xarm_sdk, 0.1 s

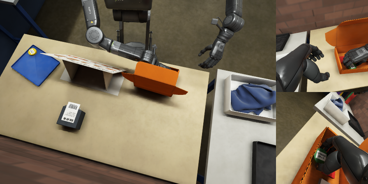R 416 252 832, 1 6 -100, 21 98 7, 47, tips 15 18 124, 22 80 125, 4 80 125, -12 73 122, -27 74 109. L 397 431 1017, 4 -47 -88, -100 0 -5, 52, tips 15 -13 124, 21 -80 125, 4 -80 125, -13 -81 122, -27 -83 109. Base. Camera 873 129 1818, -32 -4 -95, -6 100 -2
right.set_servo_cartesian([416.0, 251.8, 831.7, 176.2, -0.1, 167.8])
right.set_gripper_position(413)
right.move_thumb(15.4, 18.0, 124.1)
right.move_index(21.9, 79.5, 125.4)
right.move_middle(4.0, 79.8, 125.2)
right.move_ring(-12.3, 72.7, 121.6)
right.move_little(-27.4, 74.4, 109.0)
left.set_servo_cartesian([397.0, 430.7, 1016.7, -176.7, -28.2, -91.7])
left.set_gripper_position(457)
left.move_thumb(14.7, -13.4, 124.1)
left.move_index(21.1, -79.7, 124.9)
left.move_middle(4.2, -80.4, 125.1)
left.move_ring(-12.7, -80.9, 121.7)
left.move_little(-27.5, -83.0, 109.1)
base.move(0.0, 0.0, 0.0)

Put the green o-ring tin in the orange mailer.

right.set_servo_cartesian([416.4, 251.3, 818.5, 178.8, 0.1, 167.8])
right.set_gripper_position(285)
right.move_thumb(19.4, 58.3, 109.9)
right.move_index(20.3, 52.9, 119.4)
right.move_middle(4.8, 63.6, 121.2)
right.move_little(-27.5, 74.3, 109.0)
left.set_servo_cartesian([396.8, 430.6, 1016.9, -176.6, -28.3, -91.7])
left.set_gripper_position(461)
left.move_thumb(14.6, -13.0, 124.0)
left.move_index(21.1, -79.9, 124.9)
left.move_middle(4.2, -80.2, 125.1)
left.move_ring(-12.7, -80.7, 121.7)
left.move_little(-27.6, -83.3, 109.1)
base.move(0.0, -0.1, 0.0)
